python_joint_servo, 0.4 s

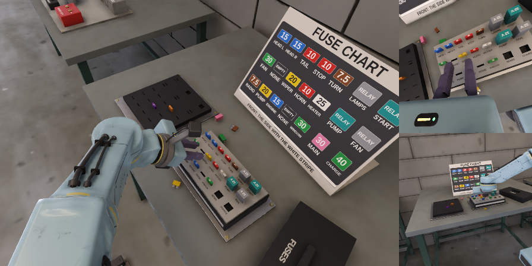R joints -47 15 13 105 -85 70 -91, 445 343 92, 78 -16 -60, -22 -98 -2, 23. Torso joints 313. Base. Camera 253 67 585, 37 51 -78, 82 -57 2
arm.servo_j([-0.827, 0.270, 0.225, 1.841, -1.492, 1.228, -1.584])
arm.gripper.move(0.023)
torso.move(0.313)
base.move(0.000, 0.000, 0.000)

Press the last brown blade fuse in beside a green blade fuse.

arm.servo_j([-0.711, 0.479, 0.222, 1.331, -1.082, 1.574, -1.992])
